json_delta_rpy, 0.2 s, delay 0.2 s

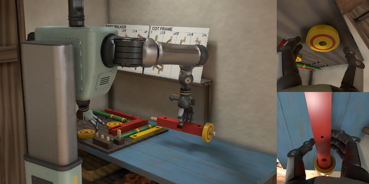R 623 -224 152, 2 2 -100, 100 -3 2, 39, tips 0 -30 145, 23 27 146, 0 27 146, -23 27 146. L 466 324 61, 33 22 -92, -54 84 0, 116, tips 0 68 145, 23 -66 147, 0 -65 147, -23 -103 129. Base. Camera -1014 -947 731, 83 51 -23, 53 -85 0

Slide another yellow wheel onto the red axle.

{"right": {"grip": 0.19}, "left": {"position": {"x": 0.9, "y": 0.5, "z": -4.5}}}
